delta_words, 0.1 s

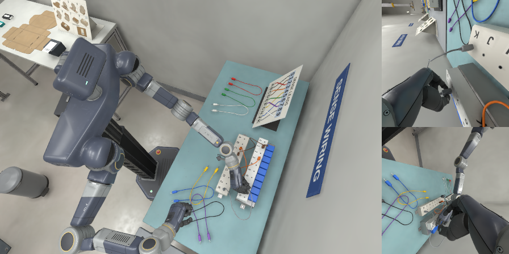R -114 915 52, 57 82 4, -7 0 100, 14, tips 15 26 124, 15 68 125, 6 43 74, -10 40 66, -22 39 59. L 155 1105 176, 73 58 -36, 43 2 90, 2, tips 12 -37 122, 15 -63 127, 7 -45 62, -10 -43 56, -22 -42 51. Base. Camera 1222, -11 89 44, 99 12 0

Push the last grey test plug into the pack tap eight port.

R left 1 near 1 tipaway 0 close 1t500500500i500500500m500500500r500500500l500500500 L left 1 up 1 near 1 tipaway 0 open 9t501508501i499493499m500500502r500501502l501500500 B500500500
